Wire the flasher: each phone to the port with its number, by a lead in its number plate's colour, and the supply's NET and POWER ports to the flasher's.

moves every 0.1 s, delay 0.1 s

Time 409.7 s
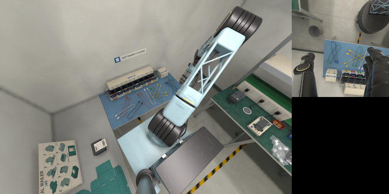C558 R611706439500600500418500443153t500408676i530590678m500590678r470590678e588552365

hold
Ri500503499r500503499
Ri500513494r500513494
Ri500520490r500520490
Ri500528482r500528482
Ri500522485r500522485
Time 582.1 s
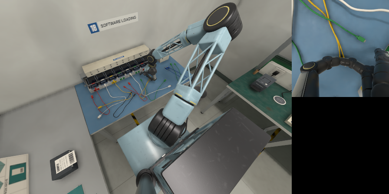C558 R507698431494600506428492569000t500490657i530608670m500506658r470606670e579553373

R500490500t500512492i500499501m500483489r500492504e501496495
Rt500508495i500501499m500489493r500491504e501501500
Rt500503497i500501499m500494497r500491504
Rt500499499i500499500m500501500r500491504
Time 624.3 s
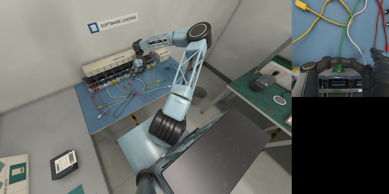C558 R483693443501599486416493446000t500488658i530597676m500507661r470598675e570577392

Rt500512492m500480486r500498501
Rt500514491i500498500m500478485
R499500503499501502500t500515490m500476483
R498500508495501508500
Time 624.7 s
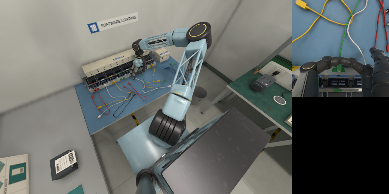C558 R483692443501599487417494445000t500488658i530595676m500507661r470597675e570577392

R497501511493501510500
R498502509
R495502505499500502500
R496502502t500513492i500499501m500480486r500498500
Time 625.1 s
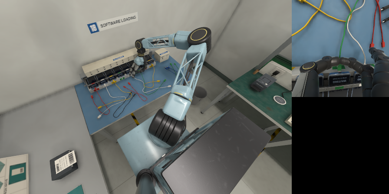C558 R482693447491598480417482447000t500488658i530594676m500507661r470596676e573583393

R498502504500499501500t500511493m500482488
R498501504499497502500t500512492i500500501m500481487
R497499504498496503500t500513491i500501500m500479485
R497499505498496502500t500515490m500477483
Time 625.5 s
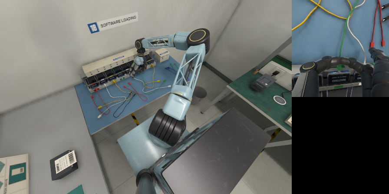C558 R481693448490597479419480445000t500488659i530594677m500507661r470595676e573585394

R496499506499497502500m500476482
R495499507500497501500
R495499508
R494499509500499500500t500516489m500475482e494506505
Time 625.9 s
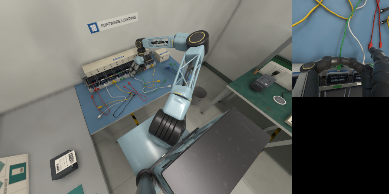C558 R480693449488596476422476442000t500488659i530594677m500507661r470594676e572588395

R493499509
hold
hold
hold
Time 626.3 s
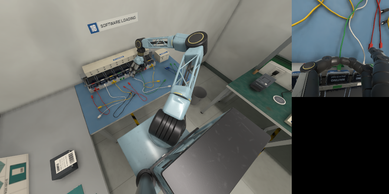C558 R480694449489596476423476441000t500488659i530594677m500507662r470594676e572589396

R493498508
R494498506
R496498505
R497499503
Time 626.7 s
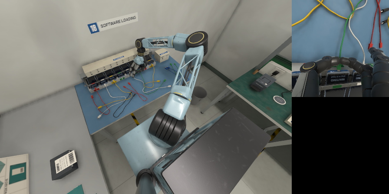C558 R480694449489596476422477441000t500488659i530594677m500507662r470594676e572589396

R497499502
hold
hold
R497499503500498500500
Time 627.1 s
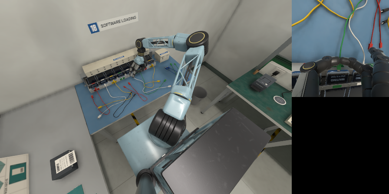C558 R481693449489596476422476441000t500488659i530594677m500507662r470594676e573589395

R496499504500496500500
R495499505500495500500
R494499507501496500500
R494499507
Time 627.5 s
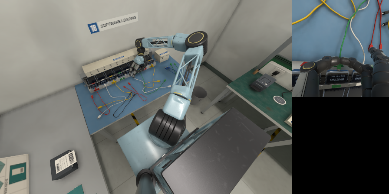C558 R480694449490596475425476438000t500488659i530594677m500507662r470594676e572589396

R493498508
R494500508
R495500506
R496500506
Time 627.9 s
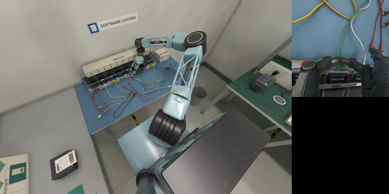C558 R480694450491597476426477437000t500488659i530594677m500507662r470594676e571589396

hold
R496499505
R495498505
R494498505
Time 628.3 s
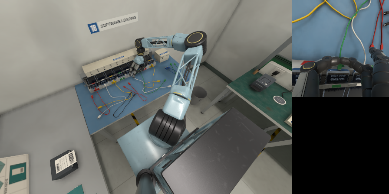C558 R480694450491597476426477437000t500488659i530594677m500507662r470594676e571589396

R493498505
R494498504
R496498502
R497498500
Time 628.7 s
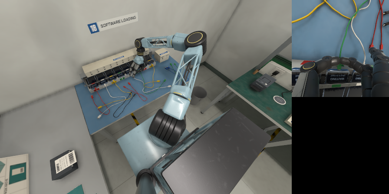C558 R480694450491597476426477437000t500488659i530594677m500507662r470594676e571589396

R498498499
R499498499
hold
hold
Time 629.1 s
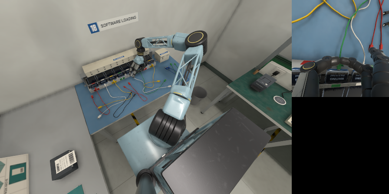C558 R480693449490597476426477437000t500488659i530594677m500507662r470594676e571588396

R498499499500501501500
R497499499500502501500e502503500
R496499500e500504501
R495499502500498500500
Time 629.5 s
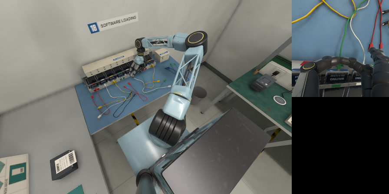C558 R480693449490597476425477439000t500488659i530594677m500507662r470594676e572589396

R494498503
R494498504
R493498506
R493499507
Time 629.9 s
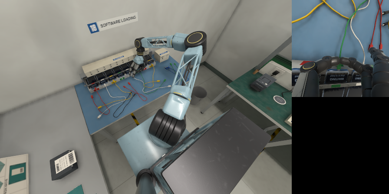C558 R480693450490596475425477438000t500488659i530594677m500507662r470594676e571589396

R493499505
R495500503
R496500504
R497500504
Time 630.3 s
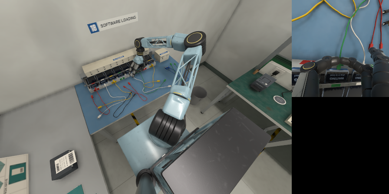C558 R479694450490596476425477438000t500488659i530594677m500507662r470594676e570590397

R496499504
hold
R495498504
R494497504
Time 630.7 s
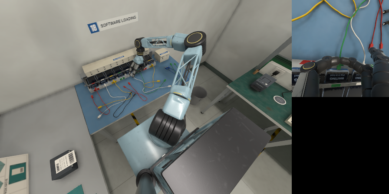C558 R479694450490596476425477438000t500488659i530594677m500507662r470594676e570590397

R495498503
R497498501
R498498499
R499498497
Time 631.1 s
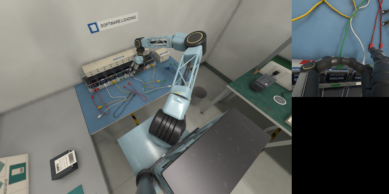C558 R479693450490597476425477438000t500488660i530594677m500507662r470594676e571589396

R500498497
hold
R500499498
hold
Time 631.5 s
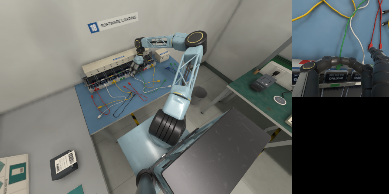C558 R480693449490597476426477437000t500488660i530594677m500507662r470594676e571589396

R500499498500499500500
Rt500511491i500508496m500483486r500508497
Rt500501496i500520488m500498494r500520489
Rt500493498i500521487m500509498r500523486
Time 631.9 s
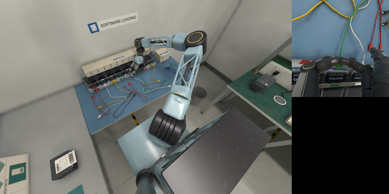C558 R479693449490597476426477437000t500488659i530598675m500507662r470599674e571589396

Rt500492500i500516490m500511499r500519488
Rt500492500i500513490m500512501r500514489
Rt500496500i500510492m500506501
Rm500502500
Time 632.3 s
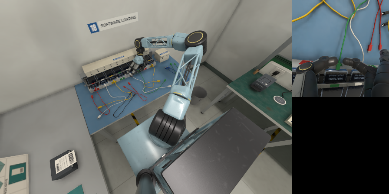C558 R479693449490597476426477437014t500480658i530620661m500518660r470622659e571589396

Rm500499500
hold
hold
R503487498t500499500m500501500e505494496
R505477494e509488492
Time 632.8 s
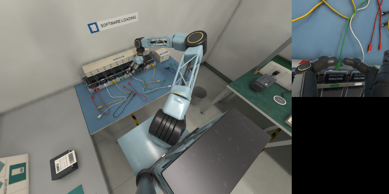C558 R480693449490596476426477437015t500480657i530625657m500518660r470624657e571589396

R500479475501500501500e512481488
R490491455502500501500e513480486
R479498447503500501500e508480488
R470501448503499501500e498483494
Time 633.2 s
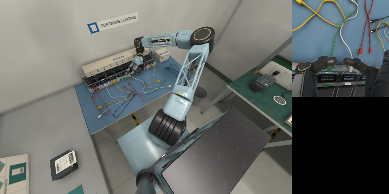C558 R478686436490597478426478436017t500479657i530625657m500519660r470624657e576582391

R460503456504499502500e486486501
R453504462504500502500e477491507
R449505468504500502500
R450508472503500502500
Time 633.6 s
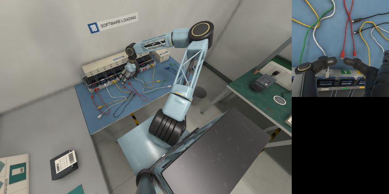C558 R461687419488598484427481435017t500479657i530625657m500519660r470624657e571575391

R458509478e469500512
R469508484501500501500e477504510
R483505492
R494502497501499501500
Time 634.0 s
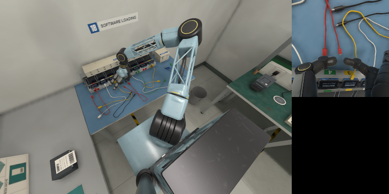C558 R445691411487598487427482434017t500479657i530625657m500519660r470624657e558574395

hold
R501500500500500501500
R501501499
R505508495
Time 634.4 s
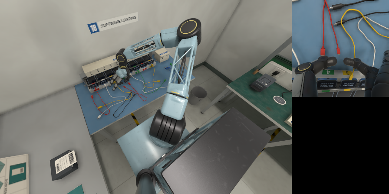C558 R444691410486598488428481434017t500479657i530625657m500519660r470624657e557574396

R509516491500501500500
R510521490
R509522491500501500500
R506520495e505510503
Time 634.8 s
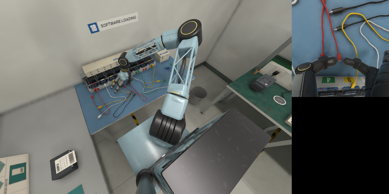C558 R448698407486598488427481434017t500479657i530625657m500519660r470624657e558575396

R503516497e502511504
R501513499e499509504
R500510499e498505503
R500507500e499504502
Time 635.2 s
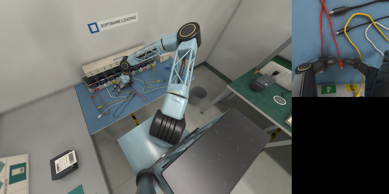C558 R449705406486598488427481435017t500479657i530625657m500519660r470624657e559579398

Rt500501501m500498500e500503501
R500503501499500501500t500504501m500495500
hold
Rt500503501m500495500
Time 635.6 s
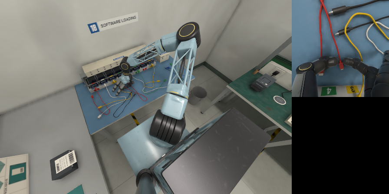C558 R449705406486598488426482435010t500483657i530625657m500516660r470624657e558579398

R499501500t500503501m500495500
R499501500m500495500
Rt500503501m500495500
Rt500504501m500495500
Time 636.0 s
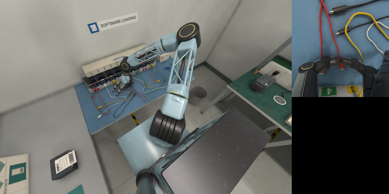C558 R449705406486598488426481435001t500486657i530625657m500510660r470624657e558580398

Rm500496500
Rt500504500m500499499
Rt500504497i500497502m500491494r500498502
Rt500509494i500493506m500482488r500493506
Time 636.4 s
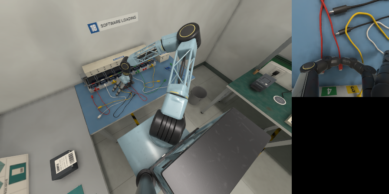C558 R449705406486598488426481435000t500489658i530625657m500509661r470624657e558580398

Rt500513491i500493506m500475483
R499499500i500492506r500492506
R499495500i500492506r500492506
R500487500t500512492i500492506m500479486r500492506
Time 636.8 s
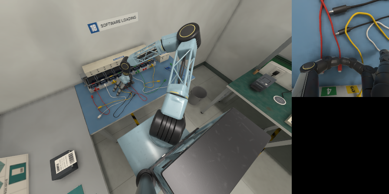C558 R449705406486598487426481435000t500489658i530616664m500507661r470617663e559580398

R500479499t500509494i500492505m500484490r500492505
R500476499t500506496i500492505m500489493r500492505
R500477500t500504498i500492505m500492496r500492505
R500486500t500503498i500496502m500494496r500495503
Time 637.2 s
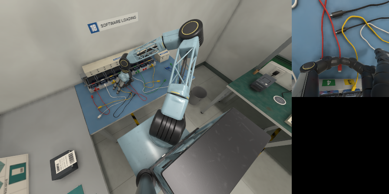C558 R449697406485598488426481435000t500488658i530606670m500507661r470607670e560575395

Ri500501499r500501500
R500499500i500505497r500504497
Rt500504498m500493496
Ri500502499m500492495r500501499
